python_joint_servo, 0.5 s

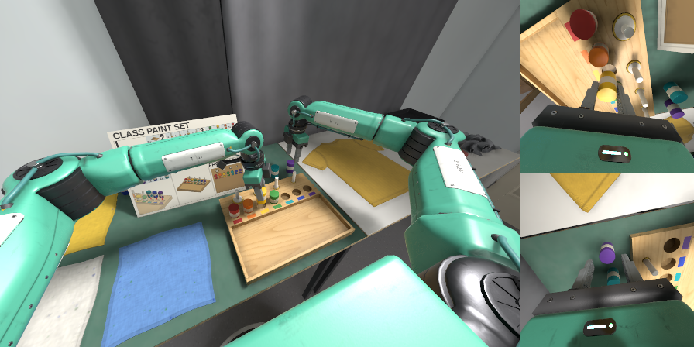R joints 91 56 -90 86 -90 90 120, 646 -405 90, 1 1 -100, -100 0 -1, 53. L joints 92 -2 -90 84 -83 81 144, 494 -193 99, -10 -17 -98, 85 -53 1, 34. Torso joints 574. Base. Camera 133 -36 532, 69 -29 -66, -39 -92 0
right.servo_j([1.581, 0.982, -1.565, 1.507, -1.569, 1.568, 2.093])
right.gripper.move(0.053)
left.servo_j([1.598, -0.043, -1.570, 1.473, -1.442, 1.409, 2.521])
left.gripper.move(0.034)
torso.move(0.574)
base.move(0.000, 0.000, 0.000)

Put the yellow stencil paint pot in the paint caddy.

left.servo_j([1.574, -0.047, -1.592, 1.469, -1.465, 1.383, 2.520])
left.gripper.move(0.033)
